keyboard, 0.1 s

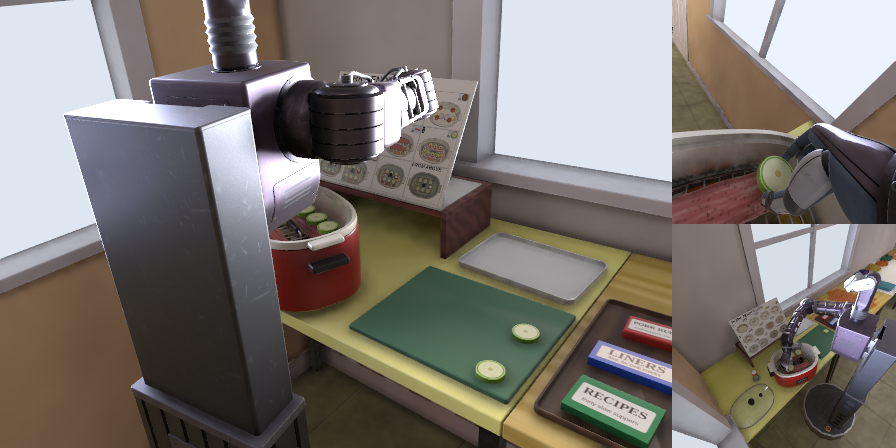R -206 458 1083, -7 98 -20, -94 0 33, 27, tips 13 12 105, 12 64 105, 5 38 53, -8 36 47, -18 35 43. Base. Camera 628, -3 43 90, 100 8 0

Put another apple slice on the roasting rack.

> f1 x15 thumb -1 -4 1 index -1 3 1 little 0 1 -1
